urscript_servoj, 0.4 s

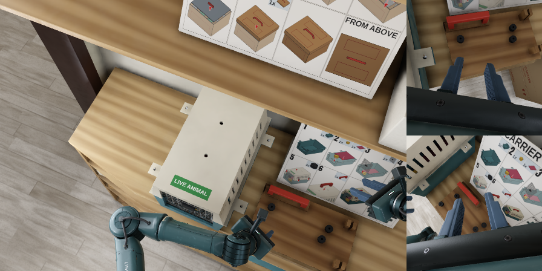R joints 119 35 -110 68 -46 60 -32, 625 -138 1224, 35 57 -75, 85 -53 -1, 34. L joints 77 36 -72 124 -126 84 58, 462 53 1072, 55 -26 -79, -43 -90 0, 34. Torso joints 444. Base. Camera 179 124 2248, 38 16 -91, 39 -92 0
servoj([2.0704, 0.6036, -1.9273, 1.1819, -0.7963, 1.0420, -0.5664]) # right
rq_move(177) # right
servoj([1.3357, 0.6299, -1.2564, 2.1620, -2.1936, 1.4741, 1.0082]) # left
rq_move(176) # left
set_torso([0.444])
set_base([0.000, 0.000, 0.0000])

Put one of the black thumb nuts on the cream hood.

servoj([1.1647, 0.6177, -1.3907, 2.1308, -2.4892, 1.4040, 1.1564]) # left
set_base([0.000, 0.000, 0.0001])
